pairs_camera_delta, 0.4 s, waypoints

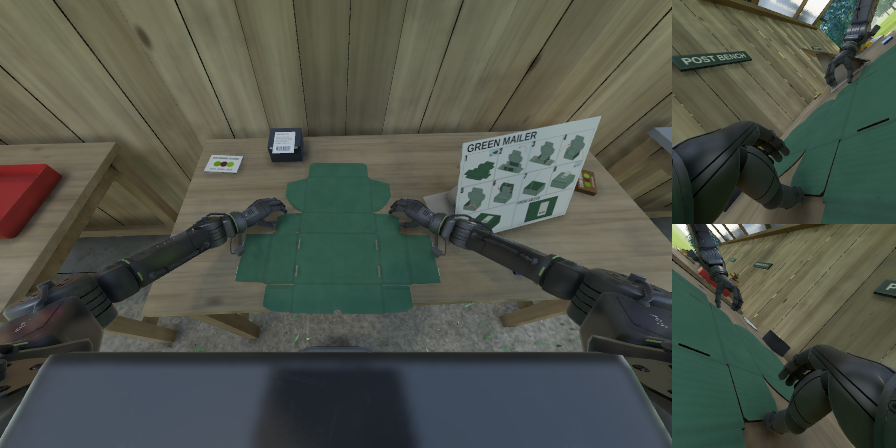R 193 -20 749, -45 11 89, -62 -76 -22, 41, tips 11 12 104, 18 66 105, 3 66 105, -10 66 102, -23 68 92. L -181 -22 751, 45 11 89, -62 75 22, 40, tips 12 -13 105, 18 -66 105, 3 -66 105, -10 -67 102, -23 -68 92. Base. Head 0 58. Camera 1473, 0 -53 -85

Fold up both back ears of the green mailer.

R: position x=-7 y=-12 z=-18 rotation rx=+0.0 ry=-0.1 rz=+0.0 grip=-1 thumb thumb_x=+2 thumb_y=+2 thumb_z=+0 index index_x=+0 index_y=+0 index_z=+0 middle middle_x=+0 middle_y=+0 middle_z=+0 ring ring_x=+0 ring_y=+0 ring_z=+0 little little_x=+0 little_y=+1 little_z=+0 | L: position x=+7 y=-12 z=-19 rotation rx=+0.0 ry=+0.1 rz=+0.0 grip=-1 thumb thumb_x=+1 thumb_y=+0 thumb_z=+0 index index_x=+0 index_y=+0 index_z=+0 middle middle_x=+0 middle_y=+0 middle_z=+0 ring ring_x=+0 ring_y=-1 ring_z=+0 little little_x=+0 little_y=-1 little_z=+0 | base forward=+0 left=+0 turn_left=+0.0 | head pan=-0.1 tilt=+0.0
